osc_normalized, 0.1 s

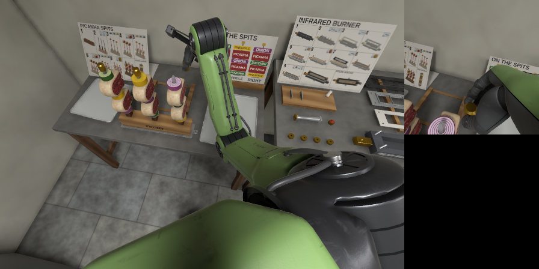R 605 -180 422, 24 33 -91, 80 -60 -1, 16, tips 15 31 124, 24 62 125, 6 63 125, -10 43 56. Base. Camera 111 -26 834, 46 -20 -87, -40 -92 0

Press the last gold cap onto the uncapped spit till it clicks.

[-0.001, -0.001, 0.003, -0.004, -0.006, 0.001, 0.96, 0.000, 0.000, 0.000, 0.000, 0.000, 0.000, 0.000, 0.000, 0.000, 0.000, 0.000, 0.000, 0.000, 0.000, 0.000]
